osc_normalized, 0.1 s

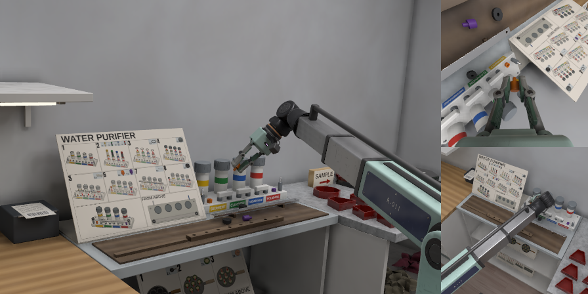R 850 -130 163, 40 55 -74, 22 72 66, 17. Base. Camera -327 943 495, 75 -64 -17, -64 -77 6

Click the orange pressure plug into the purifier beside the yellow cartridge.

[0.049, 0.038, -0.046, -0.131, -0.102, 0.224, 1.00, 0.000, 0.000, 0.000]
